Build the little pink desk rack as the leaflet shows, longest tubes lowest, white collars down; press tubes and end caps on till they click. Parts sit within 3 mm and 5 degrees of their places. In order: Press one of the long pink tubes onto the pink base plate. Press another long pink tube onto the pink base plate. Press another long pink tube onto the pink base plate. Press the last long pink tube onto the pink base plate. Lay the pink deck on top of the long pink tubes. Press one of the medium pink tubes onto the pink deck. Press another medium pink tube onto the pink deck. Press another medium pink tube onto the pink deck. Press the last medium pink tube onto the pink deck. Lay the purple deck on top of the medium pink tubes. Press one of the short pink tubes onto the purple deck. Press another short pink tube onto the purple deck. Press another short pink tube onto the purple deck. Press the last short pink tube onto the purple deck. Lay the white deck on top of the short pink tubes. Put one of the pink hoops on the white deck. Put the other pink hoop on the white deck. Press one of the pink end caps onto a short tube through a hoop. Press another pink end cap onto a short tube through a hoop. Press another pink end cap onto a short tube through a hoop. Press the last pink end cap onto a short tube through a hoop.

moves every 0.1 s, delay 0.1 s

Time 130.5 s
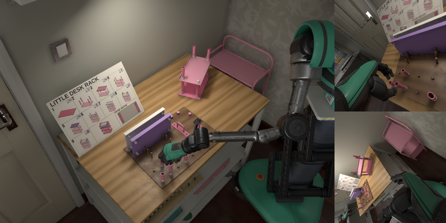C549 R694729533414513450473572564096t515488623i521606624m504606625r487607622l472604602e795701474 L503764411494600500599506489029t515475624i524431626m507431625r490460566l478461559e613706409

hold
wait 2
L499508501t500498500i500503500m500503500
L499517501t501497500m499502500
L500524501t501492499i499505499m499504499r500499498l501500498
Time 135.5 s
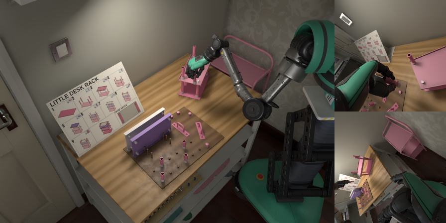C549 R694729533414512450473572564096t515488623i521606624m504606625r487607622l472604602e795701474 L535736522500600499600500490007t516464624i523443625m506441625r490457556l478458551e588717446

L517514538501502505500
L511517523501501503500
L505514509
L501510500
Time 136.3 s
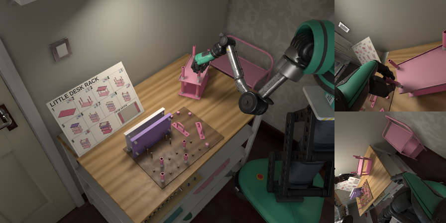C549 R694729533414513450473572564096t515488623i521606624m504606625r487607622l472604602e795701474 L541743535494600501599506489007t516464624i523443625m506441625r490457556l478458551e589718451

L500500500
hold
hold
L501505501497500501500
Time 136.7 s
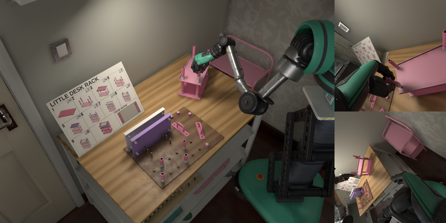C549 R694729533414512450473572564096t515488623i521606624m504606625r487607622l472604602e795701474 L541743535494600501599506489007t515464624i523443625m506441625r490457556l478458551e589718451

L501509502495500501500
L500509502496500501500
L500507501
L500508500
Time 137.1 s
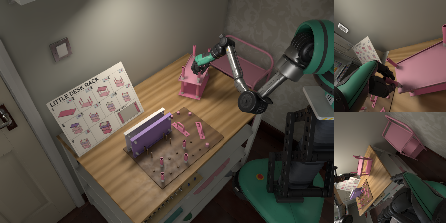C549 R694729533414512450473572564096t515488623i521606624m504606625r487607622l472604602e795701474 L541746536493600496599506489007t515464624i523443625m506441625r490457556l478458551e589718452

L501509499
L500507499
L500503500
hold
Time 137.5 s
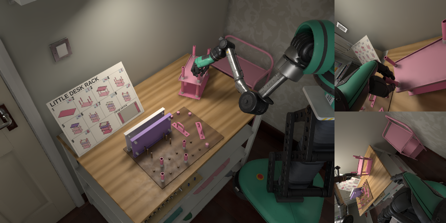C549 R694729533414513450473572564096t515488623i521606624m504606625r487607622l472604602e795701474 L541749535493600496599507489007t515464624i523443625m506441625r490457556l478458551e590719452

hold
L500504500t501481493i499508497m500512494
L500509500t502475490i498511496m500514493
L500513500m499515493e500500498
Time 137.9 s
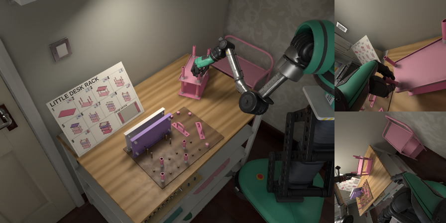C549 R694729533414513450473572564096t515488623i521606624m504606625r487607622l472604602e795701474 L541750536493600496599507489006t515464624i524444624m506441625r490457556l478458551e590719452

L501513500t502475489
L500513499
L499510499m500515493
L499501499
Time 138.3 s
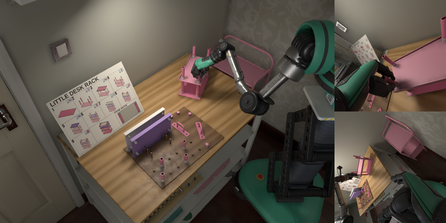C549 R695729533414512450473572564096t515488623i521606624m504606625r487607622l472604602e795701474 L541752536492600497599508489004t515462623i524445624m504441625r490457556l478458551e590719451

L499493499
L499493500
L499494500
hold
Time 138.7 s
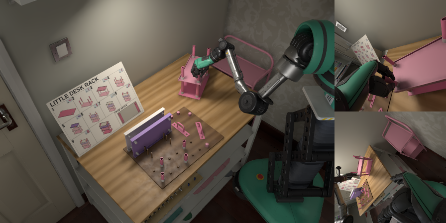C549 R694729533414513450473573564096t515488623i521606624m504606625r487607622l472604602e795701474 L541750536493600496599506489005t515462623i524444625m505441625r490457556l478458551e589719452

hold
hold
L500499500t502477490m500516491
L500500500
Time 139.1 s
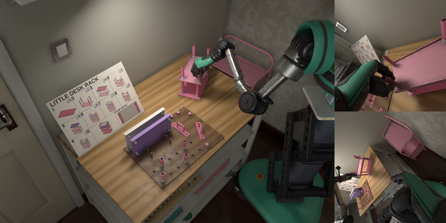C549 R694729533414513450473572564096t515488623i521606624m504606625r487607622l472604602e795701474 L541750536493600496599506489005t515462623i524444625m505441625r490457556l478458551e589719452

L500503500
L501506500t501483493i498508497m501512494
Lt500494498i499503499m501504498
Lt500501500i500499500m500499500
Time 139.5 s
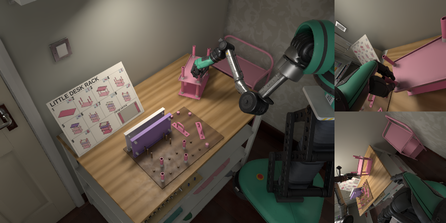C549 R694729533414512450473572564096t515488623i521606624m504606625r487607622l472604602e795701474 L541751536493600496599507489006t515463623i524444625m505441625r490457556l478458551e590719452

Lt500501500i500498500m499499500
Lt500501500i500498500m499498500
Lt500501500i500497500m500498500
Lt500506500i500493500m500494500r500501501l500501501
Lt501508500i500492500m501494500r500501502l500500503
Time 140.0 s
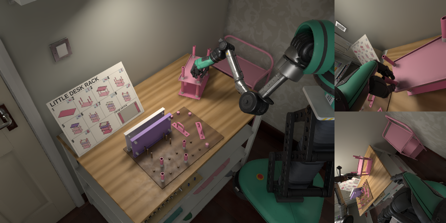C549 R694729533414512450473572564096t515488623i521606624m504606625r487607622l472604602e795701474 L541751536493600496599507489013t514466624i524440625m504437625r490457556l478458551e590719452

Lm502496500r500502506l500501504
Lt500503501i500497501m502499500r500501504
L500497499t500502501i500498501m501499500r500502506l501502505
L500482499r500501505l501502503
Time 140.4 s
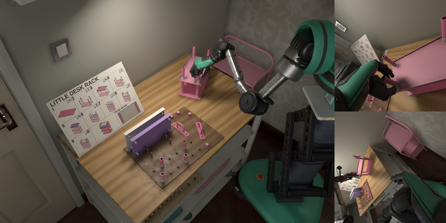C549 R694729533414512450473572564096t515488623i521606624m504606625r487607622l472604602e795701474 L541751536493600496599507489025t515473624i524433626m506433625r490459561l478460556e590719452

L499465499t500501500i500499500l501501503
L498455498501505500500l500500502e488492500
L495454493502510500500r500500501e488490491
L487460481503515500500l500500501e493490476
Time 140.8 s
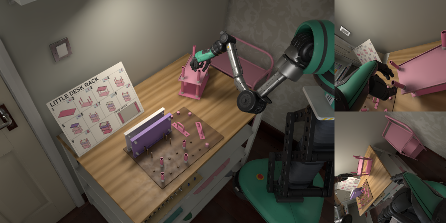C549 R694729533414512450473572564096t515488623i521606624m504606625r487607622l472604602e795701474 L540735534493600498598507482027t515474624i524432626m506432625r490460565l478461559e586716451

L480469470504517500500
L472481460504517500500
L468491455504516501500
L465499452503514501500
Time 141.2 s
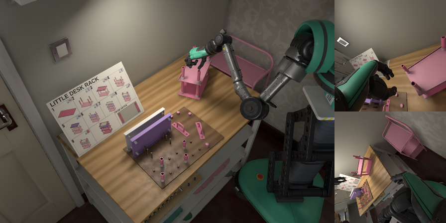C549 R694729533414512450473572564096t515488623i521606624m504606625r487607622l472604602e795701474 L530726520493600506591509460027t515474624i524432626m506432625r490460566l478461560e589714436

L465503452502512501500
L465507453502511501500
L466510454502510502500e510490474
L466513454501509502500
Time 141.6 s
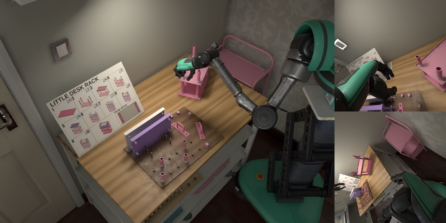C549 R694729533414512450473572564096t515488623i521606624m504606625r487607622l472604602e795701474 L516729501493599510583511446027t515474624i524432626m506432625r490460566l478461560e595710424

L466514454501508502500
L466515455501507502500
L466516455500507502500
L466517456500507503500
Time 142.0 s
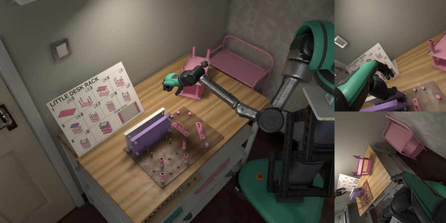C549 R694729533414513450473572564096t515488623i521606624m504606625r487607622l472604602e795701474 L502735482492599512577514437027t515474624i524432626m506432625r490460566l478461560e595706418

L466518456500507503500
L467519456500506504500
L467519456500506504500
L470523459500506504500
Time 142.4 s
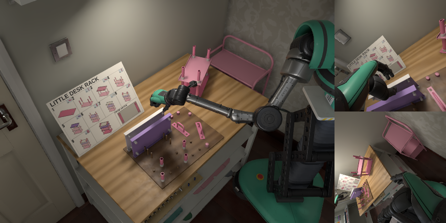C549 R694729533414513450473572564096t515488623i521606624m504606625r487607622l472604602e795701474 L488743464489598514570518431027t515474624i524432626m506432625r490460566l478461560e590703419

L473525464500505503500
L484521478
L494513492
L500507499
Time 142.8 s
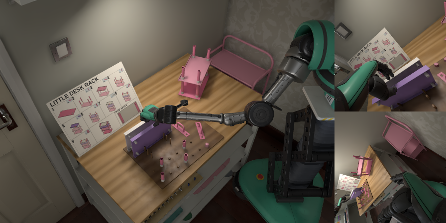C549 R694729533414513450473572564096t515488623i521606624m504606625r487607622l472604602e795701474 L481751454487598515566520428027t515474624i524432626m506432625r490460566l478461560e584702423

L500503500
L500501500
hold
hold
L501509500501500500500t500498500i500502500m500501500
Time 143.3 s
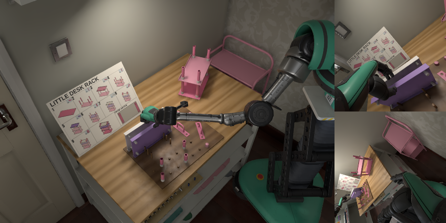C549 R694729533414513450473572564096t515488623i521606624m504606625r487607622l472604602e795701474 L481752454487598514566520428027t515474624i524432626m506432625r490460566l478461560e584702423

L501518499502499500500t501493498i500504499m500503499r500500499l500500499
L501524499t500498500i500501500m500501500r499500500l501500500
L500522500t500493498i499504499m500504499r500500499l500500499
L500514500t499499501i500504501m500504501r500500501l500500501
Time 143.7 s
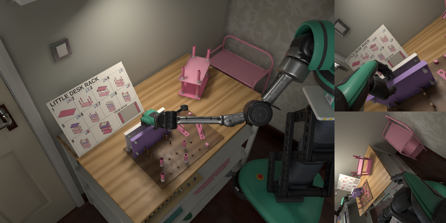C549 R694729533414512450473572564096t515488623i521606624m504606625r487607622l472604602e795701474 L481759454487598516567521429021t515470624i524435625m506434625r490460565l479461559e584704426

Lt500498500i500504500
Lt500500501i500504500m500504500
Lt500497501i500506500m500506500
hold
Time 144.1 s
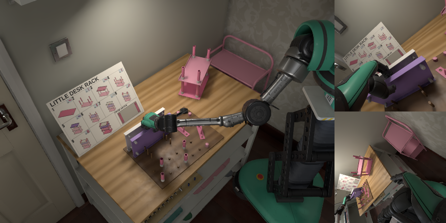C549 R694729533414513450473572564096t515488623i521606624m504606625r487607622l472604602e795701474 L481761454487598516567521429014t515468624i523440625m506439625r490460566l478461560e584705427

Lt500496500i500505500m500505500
Lt500494500i500506500m500506500
Lt500494500i500506500
Lt500497499i500502499
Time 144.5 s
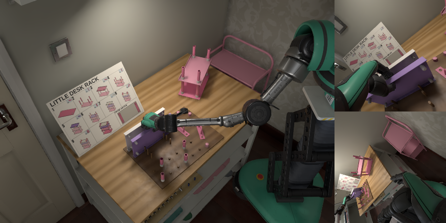C549 R694729533414513450473572564096t515488623i521606624m504606625r487607622l472604602e795701474 L481761454487598516567521429003t515464625i524445626m506446626r490460566l478461560e584705427

L500500500t502485494i498509496m500505496r500500498l501500498
Lt503472487i496515493m499510493r500500497l501500497
L500496501t505465482i496516492m499514490
L500477501t504467483r500500497l501500497
